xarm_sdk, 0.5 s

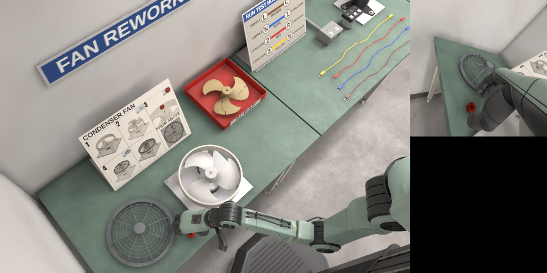R 419 334 42, 0 0 -100, 72 70 0, 58, tips 20 17 149, 27 95 150, 5 95 150, -16 95 146. Base. Camera 204 535 1406, 33 -33 -89, -64 -77 5
arm.set_servo_cartesian([419.1, 334.5, 41.7, -179.8, -0.1, 134.3])
arm.set_gripper_position(431)
arm.move_thumb(19.7, 17.3, 148.8)
arm.move_index(27.4, 94.7, 150.3)
arm.move_middle(5.0, 95.0, 149.9)
arm.move_ring(-15.9, 94.8, 145.7)
base.move(0.0, 0.0, 0.0)

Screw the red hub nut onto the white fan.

arm.set_servo_cartesian([418.2, 334.6, 18.1, -179.9, -0.1, 134.3])
arm.set_gripper_position(318)
arm.move_thumb(19.7, 23.6, 148.8)
arm.move_index(27.4, 85.9, 150.3)
arm.move_middle(5.0, 86.8, 149.9)
arm.move_ring(-15.9, 88.7, 145.8)
base.move(0.1, 0.0, 0.0)
